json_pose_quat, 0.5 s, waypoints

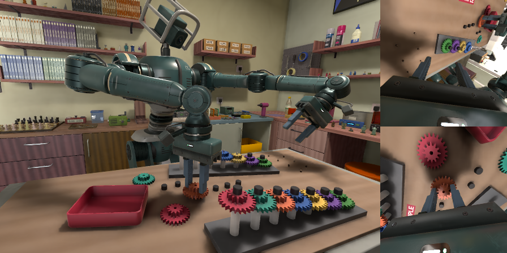R 542 -209 46, 0 1 -100, -96 -27 0, 32. L 585 181 136, -33 -59 -74, -38 -64 67, 60. Base. Camera 864 -470 278, -78 59 -20, 60 80 2
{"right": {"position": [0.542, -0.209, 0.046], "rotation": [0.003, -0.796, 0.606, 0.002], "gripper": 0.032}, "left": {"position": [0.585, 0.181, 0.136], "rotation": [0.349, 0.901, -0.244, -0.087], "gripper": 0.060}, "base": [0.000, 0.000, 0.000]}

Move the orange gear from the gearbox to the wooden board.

{"right": {"position": [0.542, -0.209, 0.033], "rotation": [0.002, -0.795, 0.607, 0.004], "gripper": 0.000}, "left": {"rotation": [0.344, 0.902, -0.245, -0.084]}, "base": [-0.001, 0.000, 0.000]}
